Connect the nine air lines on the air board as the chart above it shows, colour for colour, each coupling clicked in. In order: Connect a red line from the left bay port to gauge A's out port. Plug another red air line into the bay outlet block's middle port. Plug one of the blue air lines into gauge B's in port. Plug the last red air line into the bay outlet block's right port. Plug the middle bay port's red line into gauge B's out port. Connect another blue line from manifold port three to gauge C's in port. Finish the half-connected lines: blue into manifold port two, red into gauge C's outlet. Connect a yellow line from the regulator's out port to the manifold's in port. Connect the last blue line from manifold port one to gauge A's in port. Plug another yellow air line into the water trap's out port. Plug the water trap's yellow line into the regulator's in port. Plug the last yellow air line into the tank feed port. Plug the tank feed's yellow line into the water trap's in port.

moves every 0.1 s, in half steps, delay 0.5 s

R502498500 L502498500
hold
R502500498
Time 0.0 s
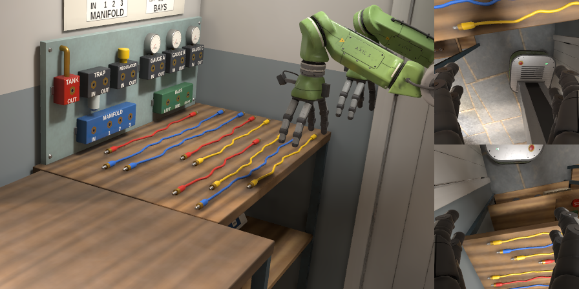C518 R608609685500600500441500419126t518426647i518574647m482574647r482426647e681565669 L561609615500600500559500581126t518574647i518426647m482426647r482574647e630565587

R502500498 L502500498
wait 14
R502498500 L502498500t500499500i500501500m500501500r500499500
R502494502t500506500i500494500m500494500r500506500 L500494502500506500500t500494500i500506500m500506500r500494500
R503490504502500502500t500512500i500489500m500489500r500511500 L495488507500516500500t500488500i500512500m500512500r500488500
R503490504t500511500i500489500m500489500r500511500 L481482520500526500500t500489500i500511500m500511500r500489500
R501490504t500509499i500490499m500490499r500510499 L468478534498534500500t500491500i500511500m500511500r500489500
R501488506502498502500t500506500i500489500m500489500r500511500 L458472543498542500500t500494500i500511500m500511500r500489500e444476525
R501486508t500505500i500489500m500489500r500511500 L456466545498548498500t500495500i500511500m500511500r500489500e444464527
R501480512501498504500t500505500i500488500m500488500r500512500 L465464538498552498500t500495500i500511500m500511500r500489500e457460525
R502474514503500504500t500507500i500489497m500489497r500511497 L478464532500554500500t500493500i500511497m500511497r500489497e470460518
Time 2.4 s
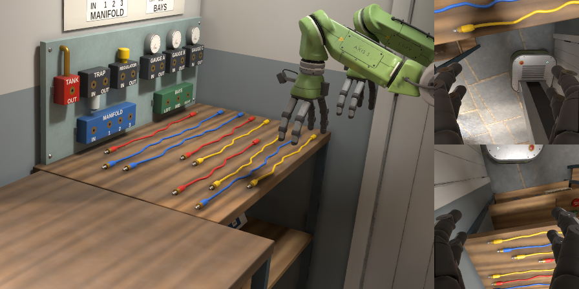C518 R608608686499600501441500419113t518435647i518565647m482565647r482435647e681564669 L560608617500600500565500576113t518565647i518435647m482435647r482565647e627565589

R504470515503500504500t500508500i500489492m500489492r500511492 L487462527500556500500t500492499i500511492m500511492r500489492e478462515
R504470515503498504500t500508500i500487486m500487486r500513486 L489462523498556500500t500492500i500512487m500512487r500488487
R502470514503498504500t500509497i500488487m500488487r500512487 L496462518498554502500t500491496i500512487m500512487r500488487
R500470516503498504500t500509493i500489492m500489492r500511492 L504464515498554500500t500491493i500511492m500511492r500489492
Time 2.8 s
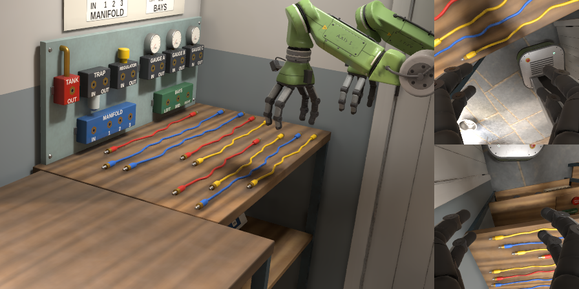C518 R608605687498600502442500418092t518444647i518552647m482552647r482448647e681563669 L551602626501600498586500551091t518556647i518449647m482449647r482551647e616558595

R500466520503498506500t500509490i500490497m500490497r500510497 L506464513498554500500t500491489i500510496m500510496r500490496
R502464520505498507500t500511487i500494499m500494499r500506499 L504464513498556500500t500489488i500506499m500506499r500494499
R502462520505498507500t500511491i500495500m500495500r500505500 L498462516498556502500t500490491i500506499m500506499r500494499
R503462521505498507500t500508495i500495500m500495500r500505500e502478500 L494462519498554502500t500492496i500505500m500505500r500495500
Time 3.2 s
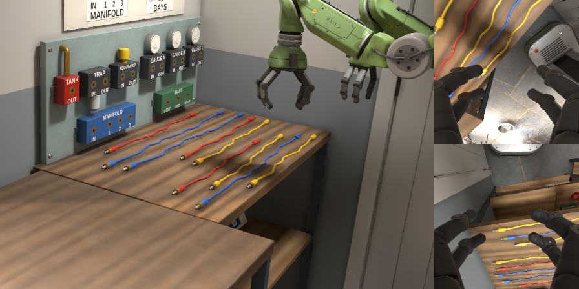C518 R608599691494600504443500418065t518454647i518535636m482535636r482465636e682562669 L547594631501600496599500511065t518546646i518465636m482465637r482535637e612552598

R502462520503498506500t500506499i500495500m500495500r500505500e504474500 L500464516499554506500t500494499i500505500m500505500r500495500
R501462522503498506500t500505500 L507464511503554510500t500495500
R502462520505498507500t500507500 L511466507502554514500t500493500
R504462519505498507500t500503499i500497499m500497499r500503499 L509466509502554514500t500497499i500503499m500503499r500497499
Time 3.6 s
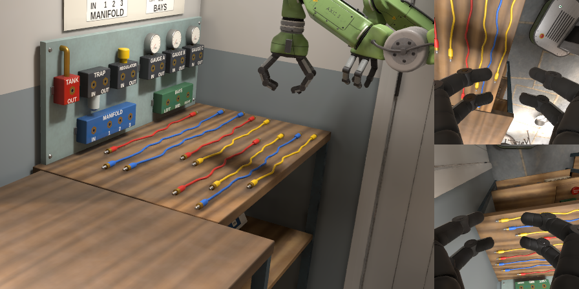C518 R607592695490599507444500417040t518468633i518524631m482524631r482476631e682560670 L548586634498600495595500469040t518532633i518476631m482476631r482524631e611548600

R503464521505498507500t500506497i500491496m500491496r500509496 L507468511499554512500t500494497i500509496m500509496r500491496
R501462522505498507500t500499500i500500499m500500499r500500499 L504470515495552509500t500500499i500501500m500501500r500499500
R500464520503498504500t500501501i500503501m500503501r500497501 L506474513491552509500t500499501i500497501m500497501r500503501
R500468518503498504500 L513478508491552511500
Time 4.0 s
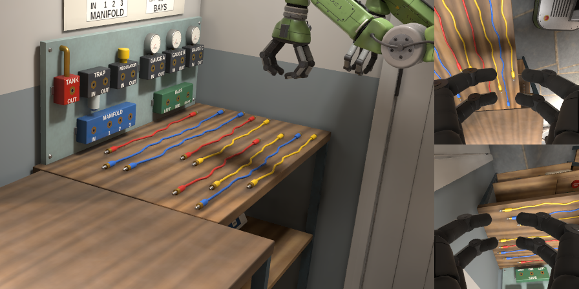C518 R607584700484598509446499416027t518476631i518519631m482519631r482481631e682556670 L547578638490599497574506433027t518524631i518481631m482481631r482519631e612549600

R502470516503498504500 L522482503491552509500
R502470514503498506500 L526482499489550505500
R502472512503498506500 L526482499491550507500
R502472514503500504500 L526484499497552512500
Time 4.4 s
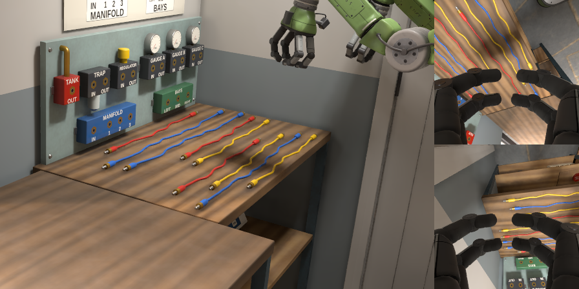C518 R607577704480597512447500415017t518481629i518514628m482514628r482486628e681554670 L548572640482598501545510411017t518519629i518486629m482486629r482514629e613550600

R501478512504500502500e489498507 L524486499498550514500e522522483
R501484508502498502500 L522486501501546512500e523510479
R501488506502500502500 L520488500500542504500
R501488504502500502500 L516488498496536500500
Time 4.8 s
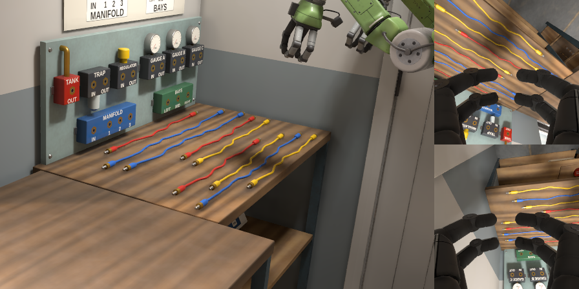C518 R607569709476596514449500414022t518481631i518519630m482519630r482481630e680552672 L552568642476597503503504400022t518519631i518481630m482481630r482519630e618550598

R501490504 L512490499498528500500
R501490504502500502500 L510494499500518502500
R502492502 L506498499500508502500
L504498499500502500500
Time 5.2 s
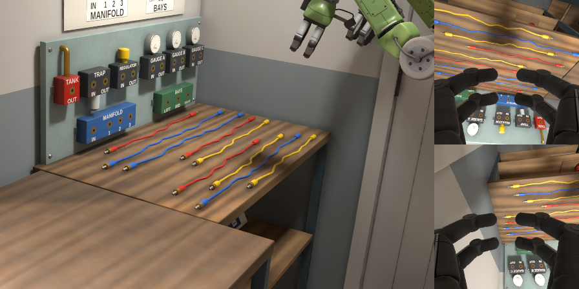C518 R607565711474595516449500414022t518481631i518519630m482519630r482481630e678551673 L557564642470594512466502406022t518519631i518481630m482481630r482519630e622553594

L502498498
hold
hold
hold
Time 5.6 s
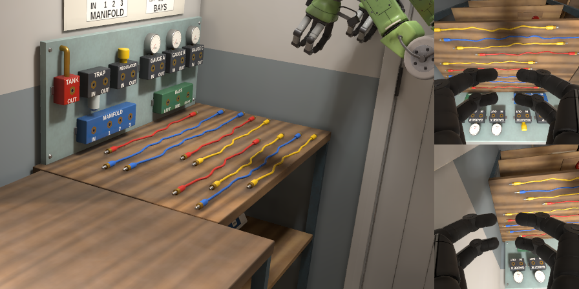C518 R607563713472595517449500414022t518481631i518519630m482519630r482481630e678550673 L559563642472594516449500414022t518519631i518481630m482481630r482519630e623552594

R504498497 L504498499
hold
hold
L502498496
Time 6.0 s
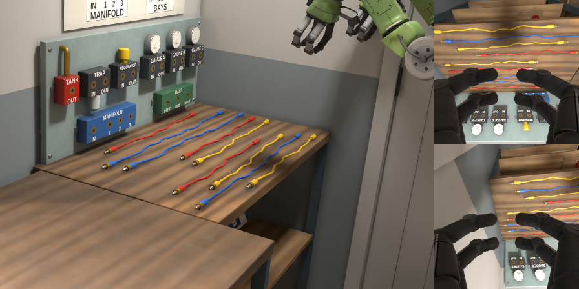C518 R607563713472595517449500414022t518481631i518519630m482519630r482481630e678550673 L559563642472595516449500414022t518519631i518481630m482481630r482519630e623552594

hold
hold
B503502501
B511507506
B522514512
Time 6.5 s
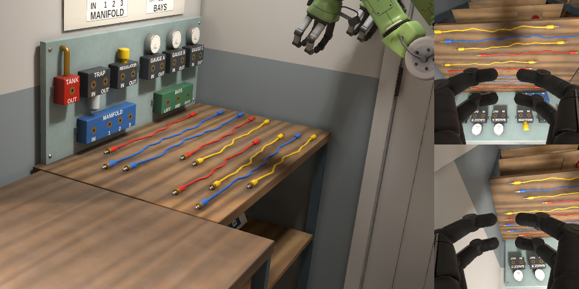C518 R607563712472595517449500414022t518481631i518519630m482519630r482481630e678550673 L560563642472595516449500414022t518519631i518481630m482481630r482519630e623552593

B532522517
B541528521
B548532524
B551534526
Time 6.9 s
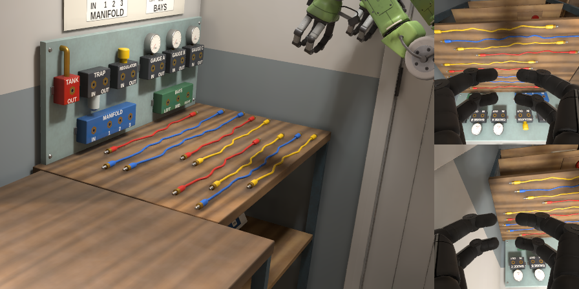C518 R606562712472594517450500414022t518481631i518519630m482519630r482481630e676550673 L559562641471594516450500413022t518519631i518481630m482481630r482519630e621552593

B550534526
B546532525
B541528522
B533522517
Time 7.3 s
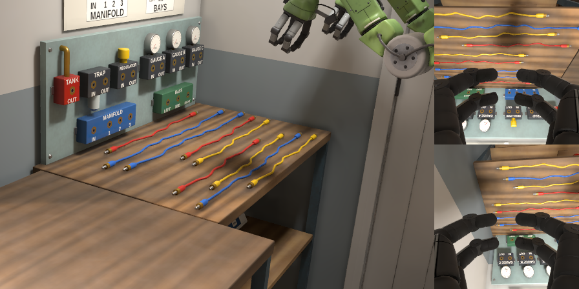C518 R579563708471594515455500411022t518481631i518519630m482519630r482481630e652550673 L536563634471594514455500410022t518519631i518481630m482481630r482519630e602552590

B524516512
B512508507
hold
hold
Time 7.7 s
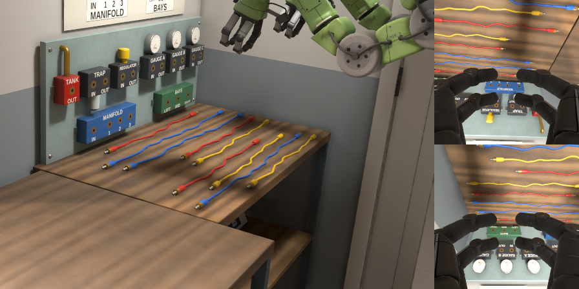C518 R546563701470595513462501408022t518481631i518519630m482519630r482481630e624550672 L509563624470595512462500407022t518519631i518481630m482481630r482519630e580552585

hold
hold
hold
hold
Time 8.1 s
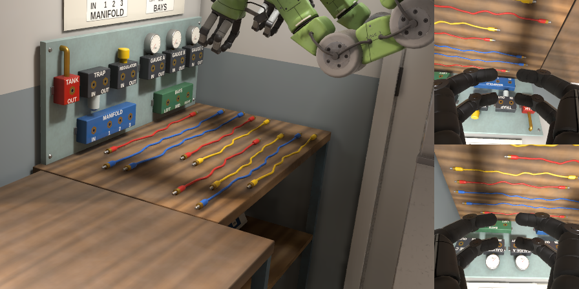C518 R536563697470595512464501407022t518481631i518519630m482519630r482481630e615550670 L501563620470595512464500407022t518519631i518481630m482481630r482519630e573552583

hold
hold
hold
hold
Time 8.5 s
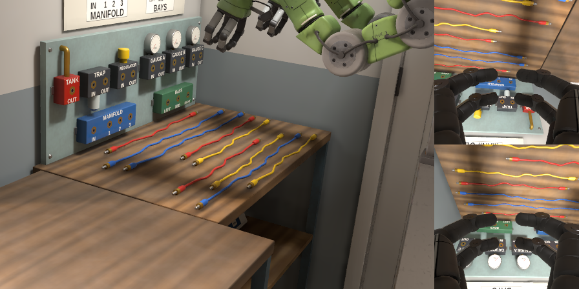C518 R538563698469594512464500407022t518481631i518519630m482519630r482481630e614550671 L503562621469594511464500407022t518519631i518481630m482481630r482519630e573552583

B501500499
R500500500 L500500500 B502501499
B502501499
hold
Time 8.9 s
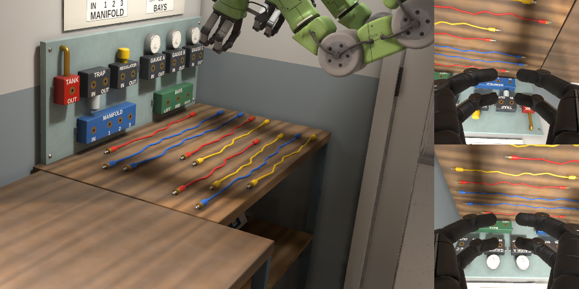C518 R537563698470595512464501407022t518481631i518519630m482519630r482481630e614550671 L502563620470595512464500407022t518519631i518481630m482481630r482519630e573552583

hold
hold
hold
R504502500 L504500500
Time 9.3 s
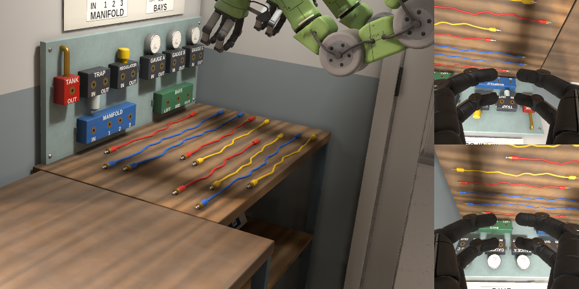C518 R537563698470595512464500407022t518481631i518519630m482519630r482481630e614550671 L502563621470595512464500407022t518519631i518481630m482481630r482519630e572552584

R500512500e498512500 L500512500e498512502
R500524500e498524500 L500526500e498526500
R500536498e500536500 L500536498e500536500
R502546498e502546500 L502546498e502544500
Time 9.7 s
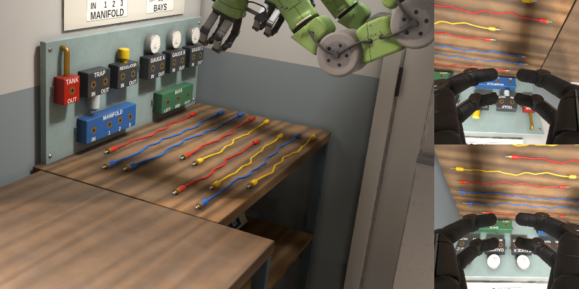C518 R537563698470595512464500407022t518481631i518519630m482519630r482481630e614550671 L501563621470595512464500407022t518519631i518481630m482481630r482519630e572552584

R502552498e502552500 L502552498e502552500
R504546500e500548500 L504546500e500548500
R502542500e500544500 L502542500e500544500
R502542500e500542500 L502542498e500542500
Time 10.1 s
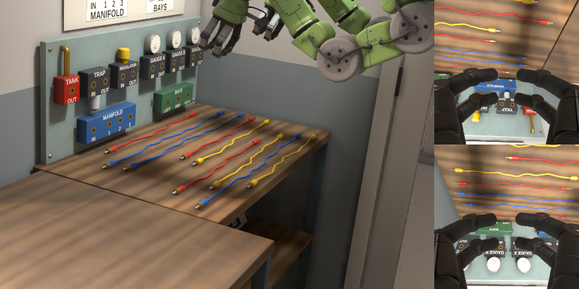C518 R536568698470595512464500407022t518481631i518519630m482519630r482481630e614555671 L501568621470595512464500407022t518519631i518481630m482481630r482519630e572557584

R502540498e500542500 L502540498e500542500
R502538498e500540500 L502538498e500540500
R502540498e500540500 L502540500e500540500
R502538500e500538500 L502538500e500540500
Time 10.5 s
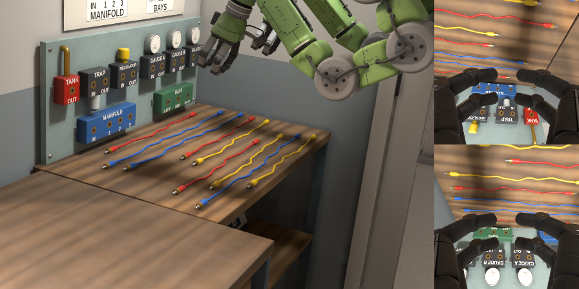C518 R537579698470595512464500407022t518481631i518519630m482519630r482481630e614566671 L501579621469595512464500407022t518519631i518481630m482481630r482519630e572568583

R502536500e500538500 L502536498e500538500
R502536498e500538500 L502536498e500538500
R502536498e500538500 L502536498e500538500
R502528498e498532502 L502528500e498532502
